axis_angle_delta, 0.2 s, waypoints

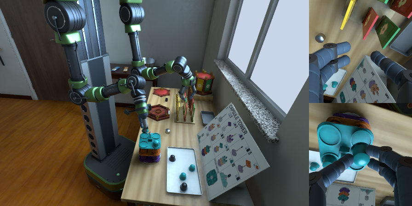R 442 -157 181, 8 9 -99, -73 69 1, 18, tips 0 -18 145, 12 16 147, -12 17 147. L 520 217 203, 9 -9 -99, 67 74 -1, 30, tips 0 24 146, 12 -23 146, -12 -23 147. Base. Camera 809 -675 722, -44 73 -53, 85 53 3

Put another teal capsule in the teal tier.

right position: -0.2 -0.2 -0.6; rotation: -0.32 0.85 0.42 0.2; gripper: 0.3; thumb: 0.0 0.4 -0.1; index: 0.0 -0.4 -0.1; middle: 0.0 -0.6 -0.2
left position: 0.0 0.0 0.0; rotation: -0.04 0.20 -0.98 0.5; gripper: 2.9; thumb: 0.0 0.0 0.0; index: 0.0 0.0 0.0; middle: 0.0 0.1 0.0
